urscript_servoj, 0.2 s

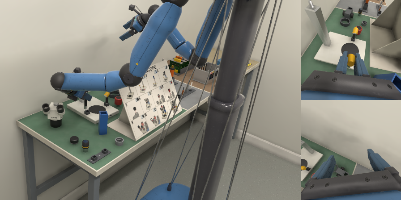R joints -10 5 125 0 -80 150, 578 -125 370, 75 14 -64, 47 -80 38, 94. L joints 26 15 66 48 -101 69, 483 236 126, 6 -78 -62, -100 -8 0, 22. Torso joints 831. Base. Camera -535 1214 857, 49 -74 -46, -80 -60 11
servoj([-0.1782, 0.0883, 2.1854, 0.0059, -1.4003, 2.6212]) # right
rq_move(0) # right
servoj([0.4614, 0.2569, 1.1502, 0.8296, -1.7598, 1.1984]) # left
rq_move(194) # left
set_torso([0.831])
set_base([0.000, 0.000, 0.0000])

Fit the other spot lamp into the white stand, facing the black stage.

servoj([-0.1789, 0.0857, 2.1904, 0.0060, -1.4015, 2.6214]) # right
servoj([0.4069, 0.3246, 1.0127, 0.8042, -1.7466, 1.1128]) # left
rq_move(255) # left
set_base([0.000, 0.000, 0.0001])
